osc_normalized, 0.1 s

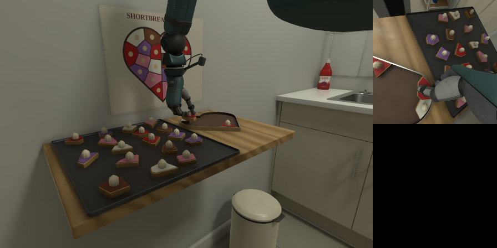R 546 -103 48, 17 -58 -80, -23 77 -60, 0, tips 48 36 121, 20 45 119, 5 40 64. Base. Camera 26 406 234, 68 -68 -30, -71 -71 -1

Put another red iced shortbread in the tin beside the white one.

[-0.001, -0.001, -0.034, 0.000, 0.000, 0.000, 1.00, 0.000, 0.000, 0.000, 0.000, 0.000, 0.000, 0.000, 0.000, 0.000, 0.000, 0.000, 0.000]
